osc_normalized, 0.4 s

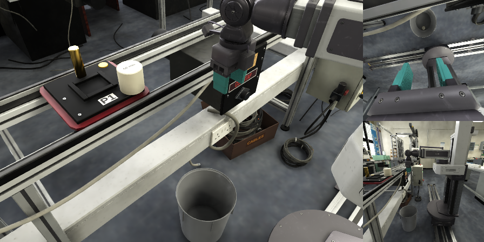R 441 121 820, -1 0 -100, 0 -100 0, 54. Camera 114 583 1206, 54 -49 -69, -68 -74 0

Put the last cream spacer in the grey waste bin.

[0.013, 0.163, -0.001, 0.001, -0.042, 0.000, -1.00]
